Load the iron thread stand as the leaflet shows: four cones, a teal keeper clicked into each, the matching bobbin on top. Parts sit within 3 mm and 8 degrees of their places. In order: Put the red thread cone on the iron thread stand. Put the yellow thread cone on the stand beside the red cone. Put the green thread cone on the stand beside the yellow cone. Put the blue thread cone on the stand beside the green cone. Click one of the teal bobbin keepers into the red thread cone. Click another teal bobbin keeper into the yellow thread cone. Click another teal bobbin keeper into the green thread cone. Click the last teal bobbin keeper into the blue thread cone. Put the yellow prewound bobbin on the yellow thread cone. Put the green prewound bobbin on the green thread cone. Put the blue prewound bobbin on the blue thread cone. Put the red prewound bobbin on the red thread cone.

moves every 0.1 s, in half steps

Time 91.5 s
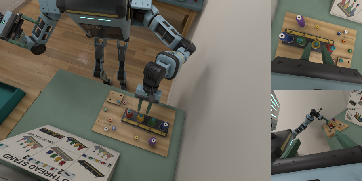C562 R390619381593511466464537414110e340683429 L517666310486588454405501531032e574641389

L406522559500520502500
L405524558500522502500
L407526557500520500500
L414534552500518500500
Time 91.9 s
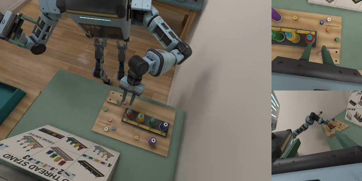C562 R390618381593511466464537414110e340683429 L497671323479587456411501545032e570646387

L428542545502516500500
L452544530502512500500
L476538515
L493524505500502500500
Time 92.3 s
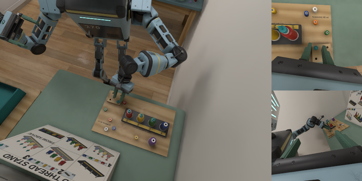C562 R390619381593511466464537414110e340683429 L486679330475588459415500553032e566651385

L498508502500502500500
L500500500
hold
hold
hold
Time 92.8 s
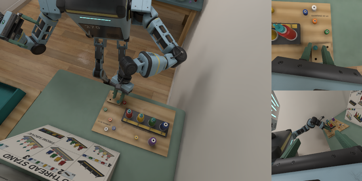C562 R390619381593511466464537414110e340683429 L486680330475588459415500553032e566651386

L500514500
L500530500e505506507
L502538500
L502536500
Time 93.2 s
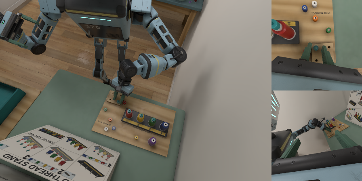C562 R390618381593511466464537414110e340683429 L486686330475588459415500553032e567653387

L500526500
L500514500
L500506500
hold
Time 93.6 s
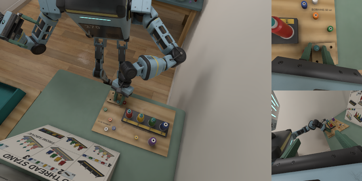C562 R390619381593511466464537414110e340683429 L486690330475588459415500553032e567654388

hold
L500500500500500500468
hold
hold
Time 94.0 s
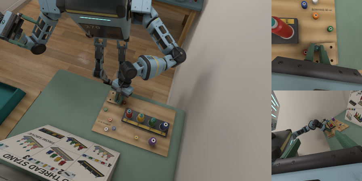C562 R390619381593511466464537414110e340683429 L486690330475588459415500553016e567654388

hold
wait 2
L500480500
L502458498
L519438488500496500500
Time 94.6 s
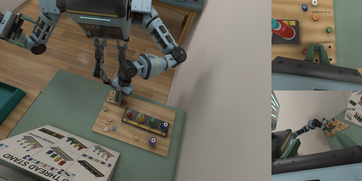C562 R390619381593511466464537414110e340683429 L486685330474588459415500553016e567653387

L542430477500492500500
L566436464500488500500
L582450455500488500500
L591462451500486500500
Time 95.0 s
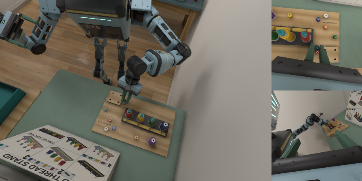C562 R390619381593511466464537414110e340683429 L497673324477587457412500547016e572646388

L594468450500484500500
L594470448500484500500
L594470450498486500500
L594470450498486500500e516474510
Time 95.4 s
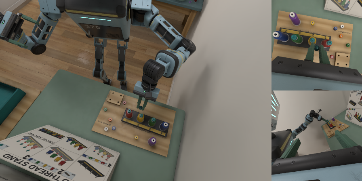C562 R390619381593511466464537414110e340683429 L519665311482587455407500537016e577641391

L594468448500484500500
L594472448500484500500
L594482450498484500500
L584508456498486498500
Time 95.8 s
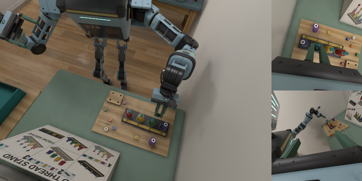C562 R390619381593511466464537414110e340683429 L540659300487587453403500526016e578637391

L570536463500488498500
L540548476
L517542489498496500500
L502524498
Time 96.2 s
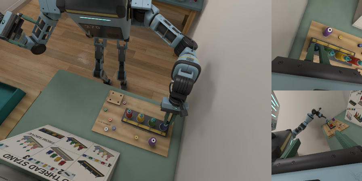C562 R390619381593511466464537414110e340683429 L550668294490587452402500520016e577639391

L500508502
hold
hold
L500504500
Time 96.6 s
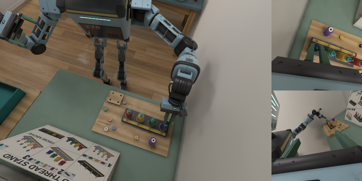C562 R390619381593511466464537414110e340683429 L550669295491587452402500520016e578640392

L500510498
L500514498
L498514500
L500514500
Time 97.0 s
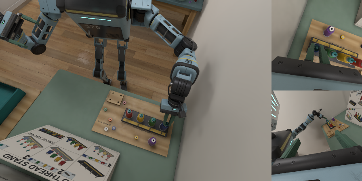C562 R390619381593511466464537414110e340683429 L550671294491587452402500520016e577640392

L500514500
L500518500
L500522500
L500526502502500500500
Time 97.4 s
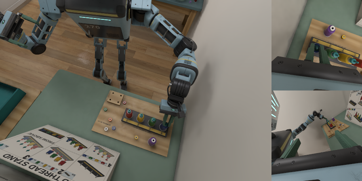C562 R390618381593511466464537414110e340683429 L550673294490586451402500520016e578641393

L500532500
L500532500
hold
hold
L500516500
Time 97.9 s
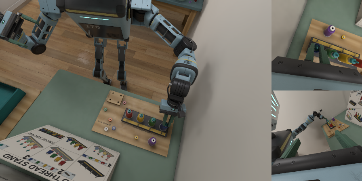C562 R390618381593511466464537414110e340683429 L550673294490586450402500520016e578642393

L500502500
L500492500
L500484500
L500484500
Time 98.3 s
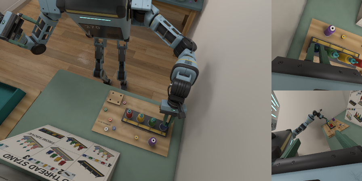C562 R390619381593511466464537414110e340683429 L550672294490587452402500520016e577641392

hold
hold
hold
L500508502
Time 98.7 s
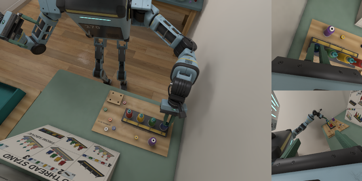C562 R390618381593511466464537414110e340683429 L550671294490587452402500520016e577641392

L500516500500500500516
L500514500
hold
hold
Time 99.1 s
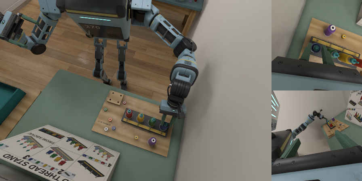C562 R390619381593511466464537414110e340683429 L550674294490587452402500520032e577641392

L500496500
L500482500
L497464497
L474456490504504499500
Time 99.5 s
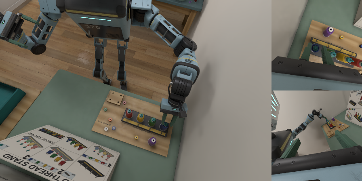C562 R390618381593511466464537414110e340683429 L549668294490587453402500520032e577640391

L447464482509506498500
L424496472511508496500
L415532468511508496503
L412552465511508496500
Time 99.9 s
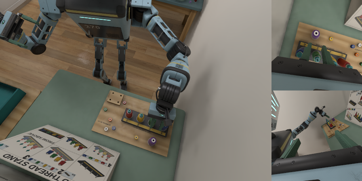C562 R390619381593511466464537414110e340683429 L535668289490591460403500525032e566639381

L415556466511508496500
L421554469509508498500
L428550475509508498500
L449540482507506497500
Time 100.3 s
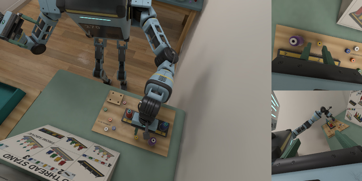C562 R390619381593511466464537414110e340683429 L516681282489594468405500532035e549641372

L470528489
L487516495
L496506499500500500500
hold
hold
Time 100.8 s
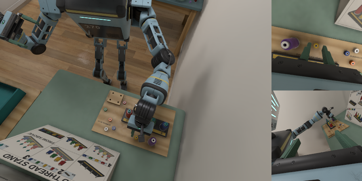C562 R390618381593511466464537414110e340683429 L513684281490595469405500532035e544641370

L498514498
L498530498
L500538500
L500536500
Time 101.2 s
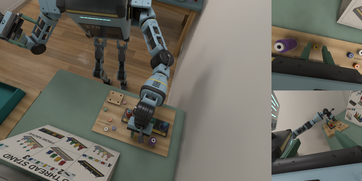C562 R390619381593511466464537414110e340683429 L513690281490595469405500532035e544643370

L500526500
L500514500
L500504500
hold
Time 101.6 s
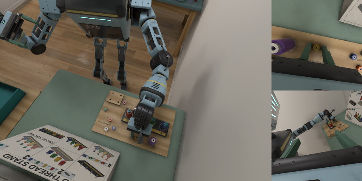C562 R390619381593511466464537414110e340683429 L513693281490595469405500532035e543645371

hold
L500500500500500500465
hold
hold
hold
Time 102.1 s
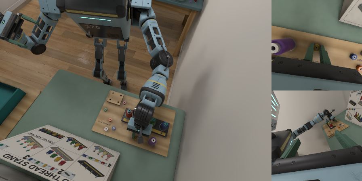C562 R390619381593511466464537414110e340683429 L513693281490595469405500532019e543645371

hold
hold
L500480500
L502458502
L505432515
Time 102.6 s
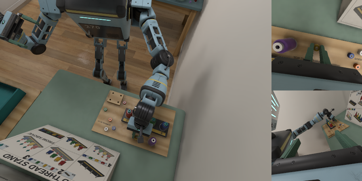C562 R390619381593511466464537414110e340683429 L513689281490594469405500532019e544643371

L507418532
L511414552502498500500
L515424569502496500500
L517436580
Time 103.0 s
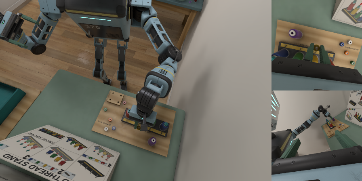C562 R390619381593511466464537414110e340683429 L515671291490594468405500531019e555639375

L517450580502498500500
L512478562502498500500
L507500541
L504508519
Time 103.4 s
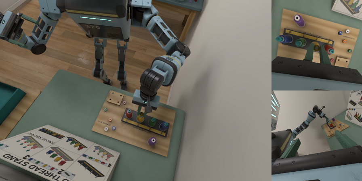C562 R390618381593511466464537414110e340683429 L518665304491594468404500529019e566639381

hold
hold
hold
L498506500
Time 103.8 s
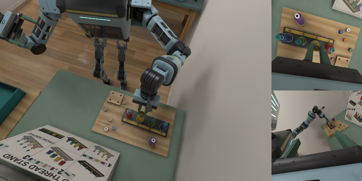C562 R390619381593511466464537414110e340683429 L519666305490595469404500529019e566639381

L500510502
L500514502
L500514500
L500516500
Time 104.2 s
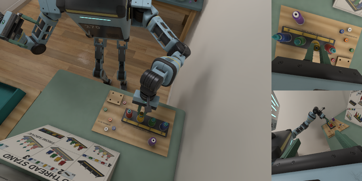C562 R390619381593511466464537414110e340683429 L518668306490595469404500529019e566640382

L500516500
L500514500
L500510500
hold
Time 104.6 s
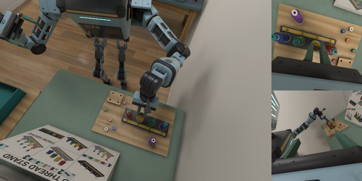C562 R390619381593511466464537414110e340683429 L518671306491595469404500529019e567641382

hold
L500502500500500500515
hold
hold
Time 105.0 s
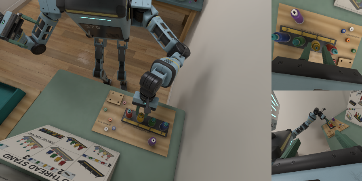C562 R390619381593511466464537414110e340683429 L518671306491595469404500529034e567641382

hold
L500496500
L500482500
L494468501
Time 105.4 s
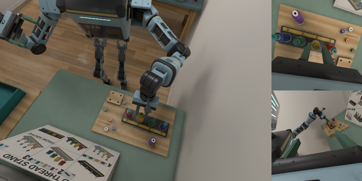C562 R390619381593511466464537414110e340683429 L518669306490594469404500529034e566641382

L470464507498500502500
L441466515496502501500
L417478520491502502500
L406492524491502502500
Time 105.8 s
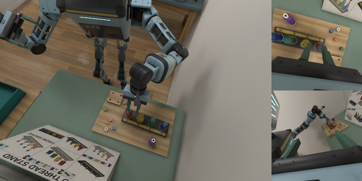C562 R390619381593511466464537414110e340683429 L504663309489593464405500530034e563639379

L404502525491504504500
L404504523491504504500
L402508525491504504500
L404514525491502502500e454508477
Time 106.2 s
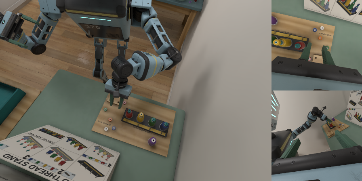C562 R390619381593511466464537414110e340683429 L484664315486590459406500533034e554642375

L413532521491502502500
L426552518493504503500
L450568513495504503500
L470572507495502503500
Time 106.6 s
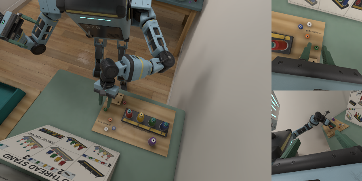C562 R390619381593511466464537414110e340683429 L470676318484588454406500535034e546648373

L485560505
L493542503
L500520500
hold
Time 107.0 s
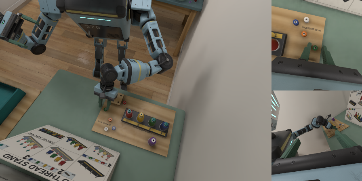C562 R390619381593511466464537414110e340683429 L468684319483587454406500535034e546653374

hold
L500500500
L500504500
L500516500
L500530500
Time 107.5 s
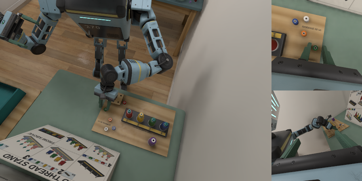C562 R390619381593511466464537414110e340683429 L468686319483587454406500535034e546654375

L502536500
L502534500
L500526500
L500516498
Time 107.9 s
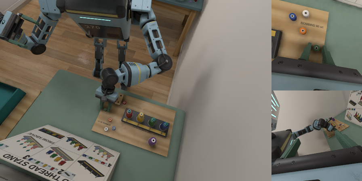C562 R390619381593511466464537414110e340683429 L469693319483587454406500535034e546657376

hold
hold
L500500500500500500466
hold
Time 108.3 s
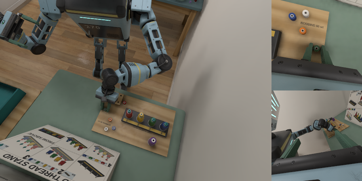C562 R390619381593511466464537414110e340683429 L469693319483587454406500535020e546657376

hold
hold
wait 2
L500480502
L500458500
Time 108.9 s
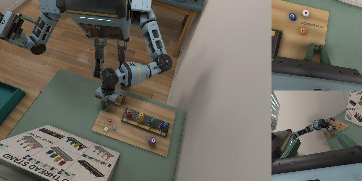C562 R390619381593511466464537414110e340683429 L469692319483587454406500535019e546657376

L505432497
L513414497500498500500
L528404492500496500500
L546410488500496500500
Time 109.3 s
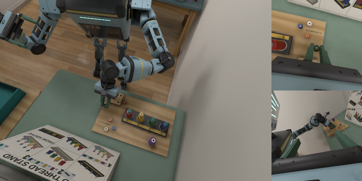C562 R390619381593511466464537414110e340683429 L472674318484587453406500533019e548649374

L568432481500494500500
L590456476500494500500
L603480470500494500500
L606494469500492500500e562486535
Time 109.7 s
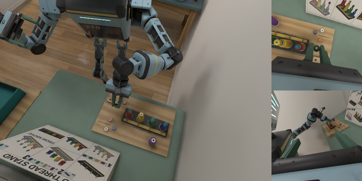C562 R390619381593511466464537414110e340683429 L490663313485587453404500529019e558643377

L606502469500492500500
L605502471500492500500
L605502471500492498500
L605500471500492498500
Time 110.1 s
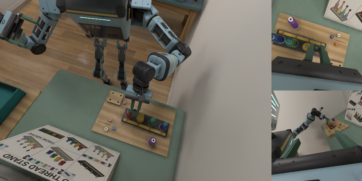C562 R390619381593511466464537414110e340683429 L512664306488587452403500524019e569641384

L601502472500494500500
L590504476498494500500
L568508481
L544510488500496500500
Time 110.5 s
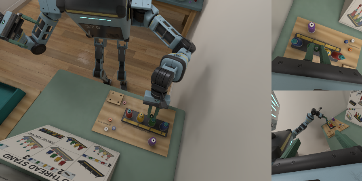C562 R390619381593511466464537414110e340683429 L530664301490587451402500520019e575640389

L522506495
hold
hold
hold
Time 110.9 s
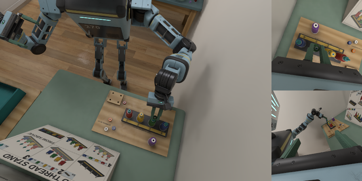C562 R390619381593511466464537414110e340683429 L534665300491587452402500519019e576640390

L498504500
L498510500
L500514500
L500514500
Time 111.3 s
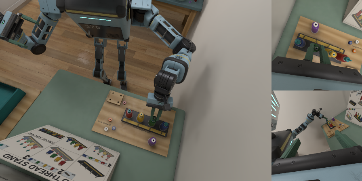C562 R390619381593511466464537414110e340683429 L534667300491587452402500519019e576641390

L500514500
L500516500
L500514500
L500510500
